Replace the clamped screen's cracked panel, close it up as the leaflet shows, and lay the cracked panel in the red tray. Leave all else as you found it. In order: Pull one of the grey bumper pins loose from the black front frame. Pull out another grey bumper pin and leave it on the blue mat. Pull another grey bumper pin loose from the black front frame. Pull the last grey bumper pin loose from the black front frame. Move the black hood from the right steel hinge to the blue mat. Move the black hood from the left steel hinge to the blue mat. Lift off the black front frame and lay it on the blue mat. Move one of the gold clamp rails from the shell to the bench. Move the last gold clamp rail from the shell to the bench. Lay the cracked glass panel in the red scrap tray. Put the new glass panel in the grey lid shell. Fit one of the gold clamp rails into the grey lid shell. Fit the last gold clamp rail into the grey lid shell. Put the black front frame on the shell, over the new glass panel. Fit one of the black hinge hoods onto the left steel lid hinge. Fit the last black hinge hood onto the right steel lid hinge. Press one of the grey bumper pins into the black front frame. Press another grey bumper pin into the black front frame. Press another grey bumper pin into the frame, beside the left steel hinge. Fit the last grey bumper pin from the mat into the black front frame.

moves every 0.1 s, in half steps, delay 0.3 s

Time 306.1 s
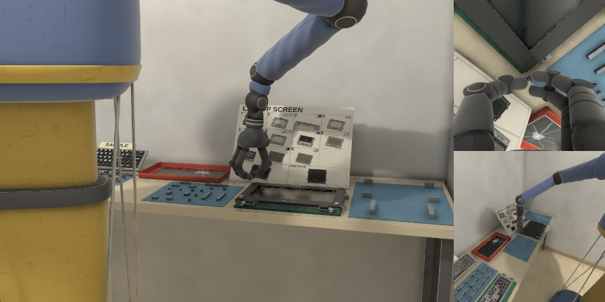C510 R521601693493600504410496457003t500486658i515512660m485510659e573463606

R517498488500538500500e507494491
R517498488500538500500
R515496489500536500500
R514500487500536500500
R514500487500536500500
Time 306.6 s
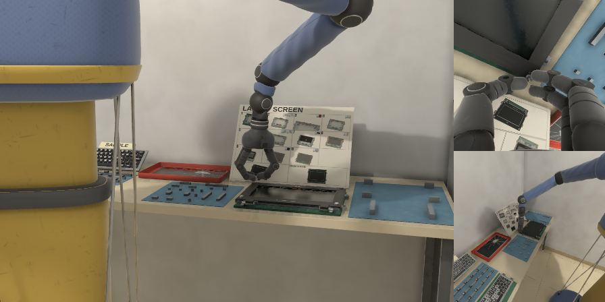C510 R526601691495600506401495491003t500486658i515512660m485510659e576462602

R513498490500534500500
R511498491500528500500
R508498492500520500500
R505498496502512499500
R501500497
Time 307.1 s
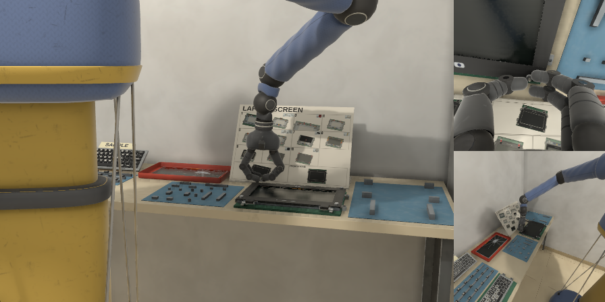C510 R530601688497600507403495523003t500486658i515512660m485510659e577462599

R499504498500502500500
R498504496
R497502497
R498502496
R499502498
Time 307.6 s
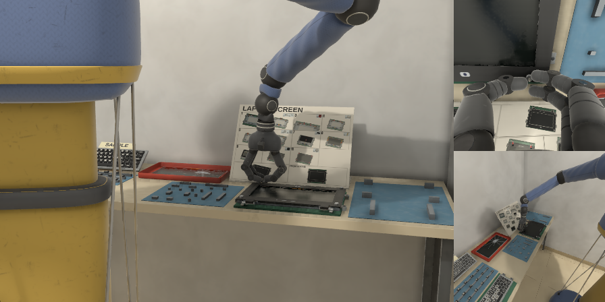C510 R532602688498600508406495533003t500486658i515512660m485510659e578462598

hold
hold
hold
hold
Ri500499500
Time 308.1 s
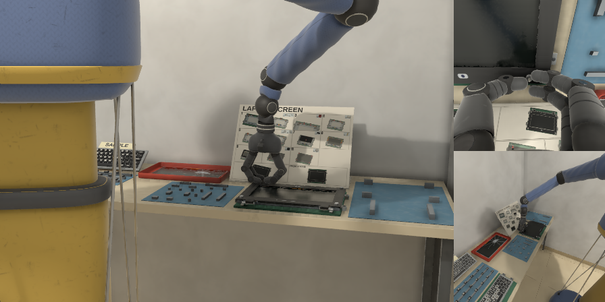C510 R532603688498600508406495533003t500486658i515512660m485510659e578462598

R497496497t500499500i500501500m500501500
Rt500497500i500502500m500503500
Rt500496500i500504500m500504500
Rt500495500i500505500m500505500
R499496498t500489501i500512500m500513500
Rt500490501m500512501
Rt500491502
Rt500494502
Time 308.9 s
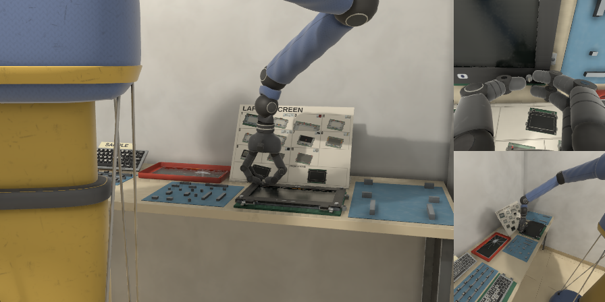C510 R532603688498600508406495533011t500482658i515515660m485513659e578462598

hold
Rt500497500
hold
Rt500499500
R497496497499500498500
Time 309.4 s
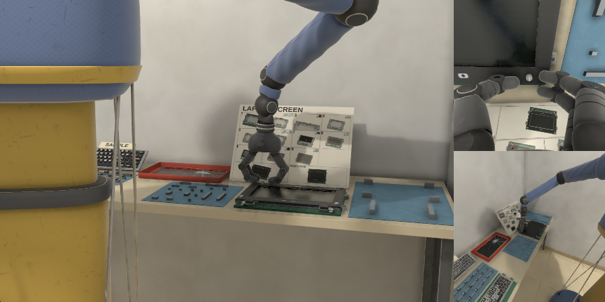C510 R532603688498600508406495533032t500471659i515526660m485525660e578462598

R491494493492500497500t500500501
R484494489485500496500
R486494493488500497500t500503500
hold
hold
hold
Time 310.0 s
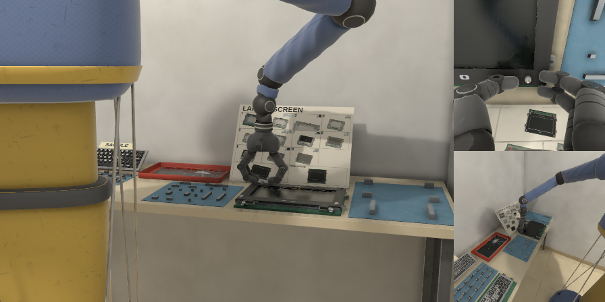C510 R530603686500600503406499534033t500470659i515526660m485525660e576464601

R495498498
R489498500
R489498500
R492498501
R494494501
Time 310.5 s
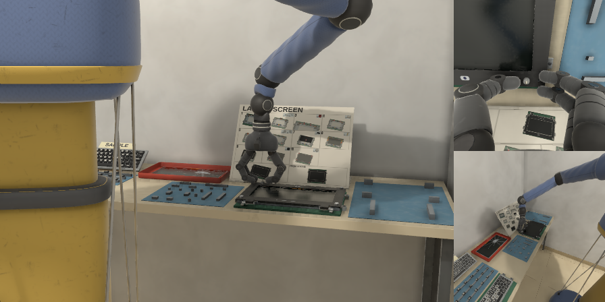C510 R530603686500600500406500534031t500473659i515526660m485525660e575464603

R494492501
R493490499
R491490500
R492490501
R492490501
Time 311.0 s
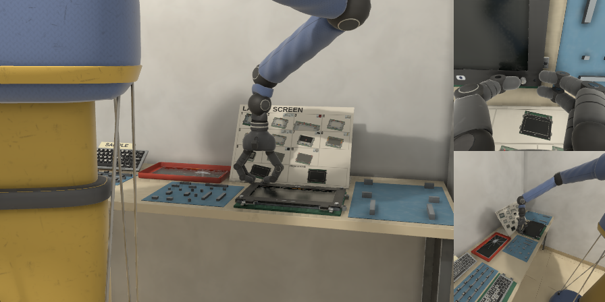C510 R528603687500600500406500534031t500473659i515526660m485525660e574465603

R489490500
R487492501
R488494503
R490494502
R492494501
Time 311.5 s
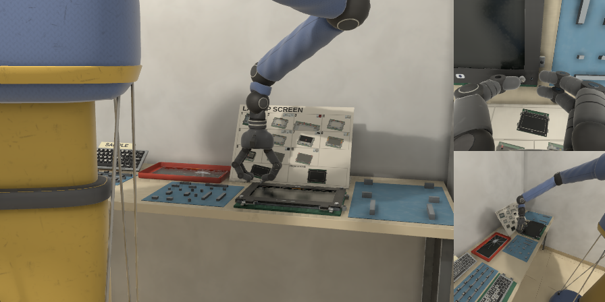C510 R526601687500600500406500534031t500473659i515526660m485525660e574465604

hold
R497494499
R501490497
R508490494
R514492492
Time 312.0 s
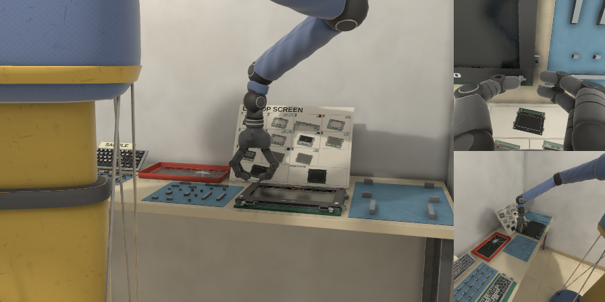C510 R524600688500600500406500534031t500473659i515526660m485525660e573465605

R509496492
hold
R499496498
hold
Rt500504500i500496500m500496500
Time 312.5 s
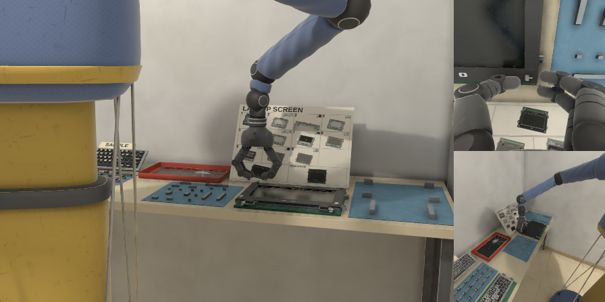C510 R527599687500600500406500534031t500473659i515526660m485525660e575464604

R497496499500496500500t500505500m500495500
R497496499500490500500i500495500m500495500
R497498499500484500500t500503499i500496500
R499498498500480500500t500499499i500499500m500499500
R497498499500472500500t500501499i500499500m500499500e497494508
